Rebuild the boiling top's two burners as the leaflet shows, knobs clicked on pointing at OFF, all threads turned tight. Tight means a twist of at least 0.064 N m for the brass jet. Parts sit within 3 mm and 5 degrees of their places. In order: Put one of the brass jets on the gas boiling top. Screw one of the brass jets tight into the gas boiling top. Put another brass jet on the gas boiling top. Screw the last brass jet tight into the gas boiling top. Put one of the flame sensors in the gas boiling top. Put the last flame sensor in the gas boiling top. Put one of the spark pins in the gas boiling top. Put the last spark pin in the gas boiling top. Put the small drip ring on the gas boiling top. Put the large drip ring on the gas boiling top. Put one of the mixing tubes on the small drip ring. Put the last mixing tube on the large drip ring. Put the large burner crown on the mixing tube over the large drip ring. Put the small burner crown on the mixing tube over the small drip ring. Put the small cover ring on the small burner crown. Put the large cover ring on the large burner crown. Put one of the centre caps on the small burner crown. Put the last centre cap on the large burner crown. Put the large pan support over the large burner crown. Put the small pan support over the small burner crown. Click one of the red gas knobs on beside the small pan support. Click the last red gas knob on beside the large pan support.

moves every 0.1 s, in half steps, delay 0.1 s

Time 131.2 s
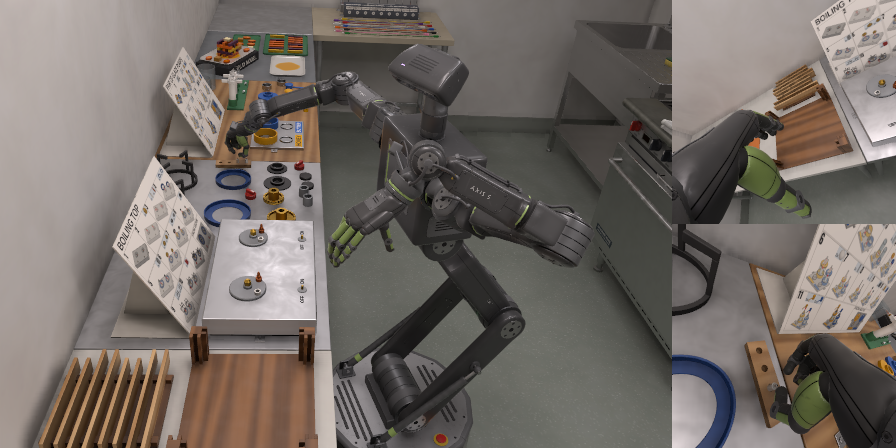C534 R424753740500600500423500564009t517530607i518564608m507543574r490540566l479539560e516683733 L521674495500600501595500531096t515512623i521394624m504394625r487393622l472396602e613656488

R502498496
R501498494498500500500
hold
hold
hold
R502510500
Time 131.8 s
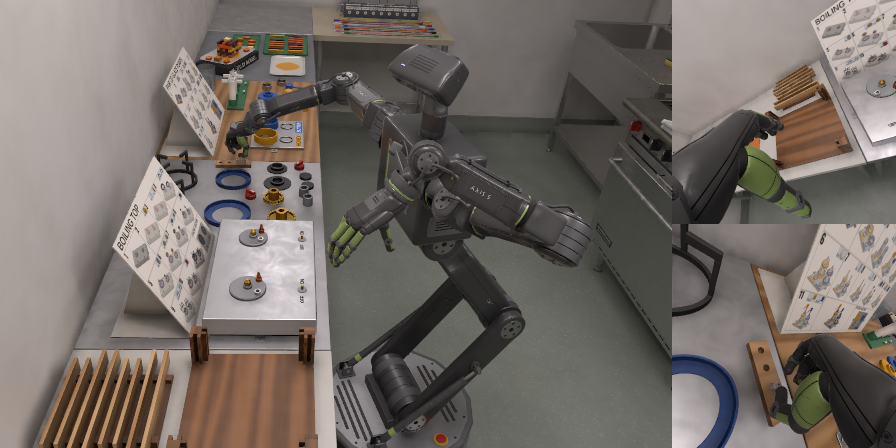C534 R424753739500600499423500564009t517530607i518564608m507543574r490540566l479539560e516683733 L521674495500600500595500531096t515512623i521394624m504394625r487393622l472396602e613656488

R504522500
R502526500502500500500
R500522498t500506500i501495500
R500514498
R500506500i501495500
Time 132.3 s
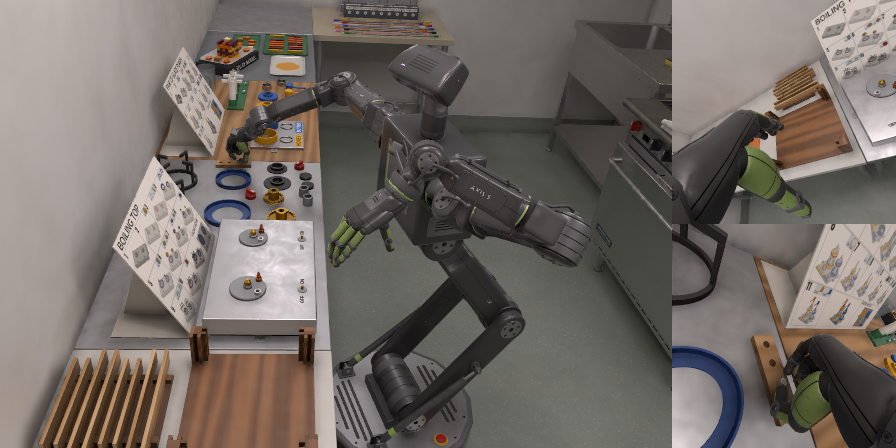C534 R424759739500600500423500564004t517533607i518561608m507543574r490540566l479539560e515683732 L521674495500600500595500531096t515512623i521394624m504394625r487393622l472396602e613656488

Ri500495500
Rt500496500i500495500
Rt500498499i500499499
Rt501502497i501498498m500500498r500501498l500500498
Rt501506496i501498497m500500497r500500497
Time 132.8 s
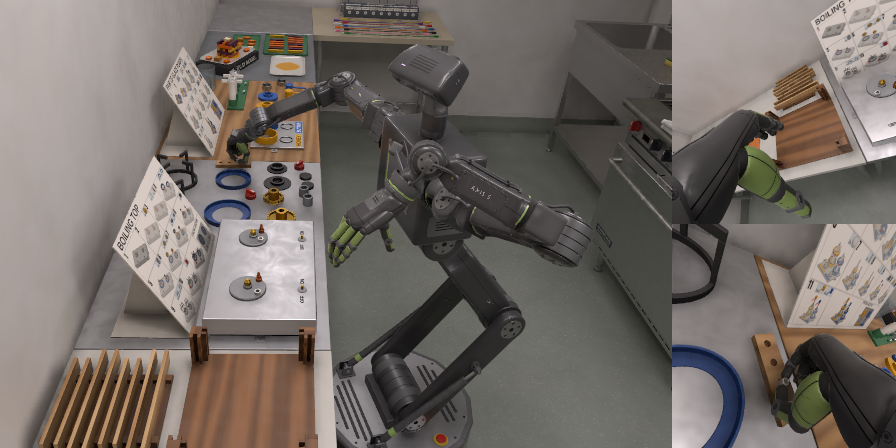C534 R424759739500600500423500564002t517533607i519556608m507543574r490540566l479539560e515683732 L521674495500600500595500531096t515512623i521394624m504394625r487393622l472396602e613656488

Rm500500497r500500497l501500497
R502496498t500505499i500496499m500500497r500500497
R502488498t500504499m500500497r500500497l501500498
R502478498m500500497r500500497l500500498
R503478488500494500500t501505498i501495498m500500497r500500497l500500498
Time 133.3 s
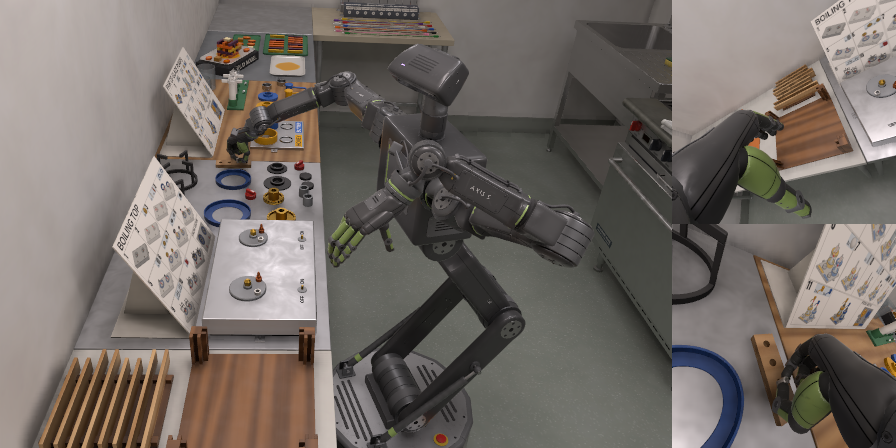C534 R424758739500600500423500564000t518535606i519556608m507543569r490540561l479540556e515683732 L521674495500600500595500531096t515512623i521394624m504394625r487393622l472396602e613656488

R505484471500486500500m500500497l500500498
R512484442500482500500i501495498m500500497r500501497l500501498
R519478415500480500500
R523474401500480500500m500501498l500501498
R525474399500482500500
